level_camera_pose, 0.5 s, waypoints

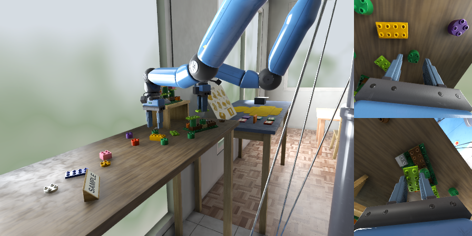R 123 191 1088, 0 100 0, 36 0 -93, 31. L -112 239 974, 0 100 0, -85 0 53, 50. Base. Camera 1198, -1 21 98, 100 4 0
R531548522500600500536500407031 L472560494500600500415500553050 B500500500

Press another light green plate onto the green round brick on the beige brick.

R531551514499600501558501419000
